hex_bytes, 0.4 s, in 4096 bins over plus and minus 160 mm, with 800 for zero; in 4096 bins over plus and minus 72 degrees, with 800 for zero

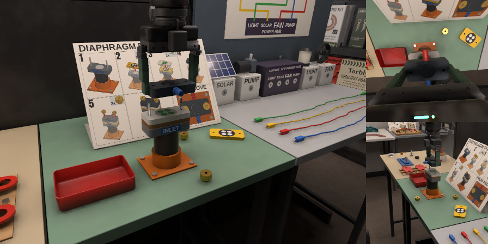R -26 140 524, 0 100 0, 87 0 50, 103. Camera 340, 0 40 92, 100 -1 0

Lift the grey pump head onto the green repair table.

68AB977D9800800800272
